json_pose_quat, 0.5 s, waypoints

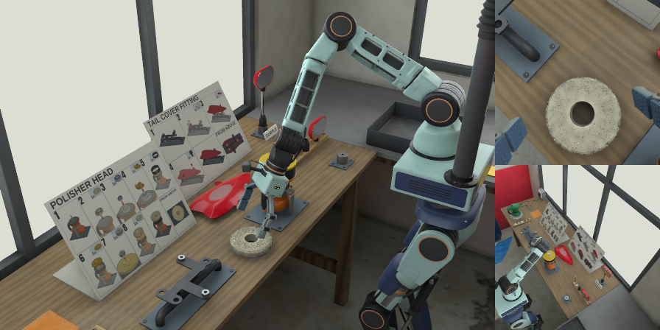R 435 397 85, 25 34 -90, 81 -58 1, 138. Base. Camera -304 1548 1093, 47 -72 -51, -84 -54 -1
{"arm": {"position": [0.435, 0.397, 0.085], "rotation": [0.096, -0.868, -0.446, -0.196], "gripper": 0.138}, "base": [0.000, 0.000, 0.000]}

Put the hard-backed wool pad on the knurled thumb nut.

{"arm": {"position": [0.435, 0.395, 0.014], "rotation": [0.103, -0.865, -0.449, -0.199]}}
